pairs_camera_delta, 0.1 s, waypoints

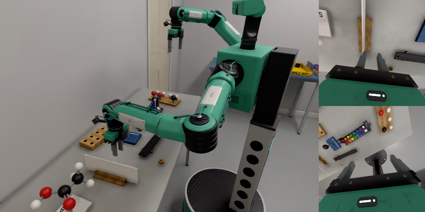R 101 -368 1279, -1 89 45, 60 -35 72, 110. L -186 200 894, -1 89 45, 43 -40 81, 32. Base. Camera 722, 2 -89 -45

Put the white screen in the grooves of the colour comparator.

R: position x=+0 y=+0 z=+1 rotation rx=+0.0 ry=+0.0 rz=+0.1 | L: position x=-6 y=+19 z=-27 rotation rx=-0.3 ry=-5.8 rz=-2.9 | base forward=+1 left=+0 turn_left=+0.0
